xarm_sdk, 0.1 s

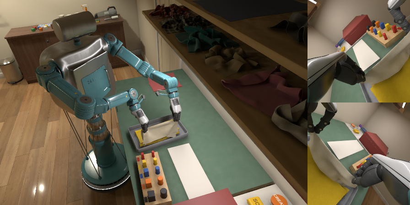R 499 -46 135, 0 0 -100, 90 -44 0, 0, tips 16 36 125, 22 49 125, 7 48 126. L 615 119 137, 0 0 -100, -79 62 0, 0, tips 15 -36 125, 21 -48 125, 8 -49 127. Base. Camera 1082 -771 1033, -45 66 -60, 85 53 -6
right.set_servo_cartesian([498.8, -46.3, 135.1, 180.0, 0.1, 64.0])
right.set_gripper_position(0)
right.move_thumb(16.5, 36.4, 125.4)
right.move_index(21.7, 48.6, 125.1)
right.move_middle(7.0, 48.3, 125.7)
left.set_servo_cartesian([614.9, 118.7, 137.3, -180.0, 0.1, -128.3])
left.set_gripper_position(0)
left.move_thumb(15.1, -36.2, 125.5)
left.move_index(21.1, -48.1, 124.9)
left.move_middle(8.1, -48.9, 126.8)
base.move(0.0, 0.0, 0.0)

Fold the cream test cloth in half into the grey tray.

right.set_servo_cartesian([487.4, -38.8, 127.1, 180.0, 0.1, 64.0])
right.move_thumb(18.2, 66.8, 112.0)
right.move_index(18.6, 30.1, 116.4)
right.move_middle(5.2, 38.4, 120.0)
left.set_servo_cartesian([605.5, 126.2, 129.3, -180.0, 0.1, -128.2])
left.move_thumb(18.2, -66.8, 112.4)
left.move_index(18.9, -31.5, 117.0)
left.move_middle(4.6, -37.2, 120.6)
base.move(-0.1, 0.0, 0.0)
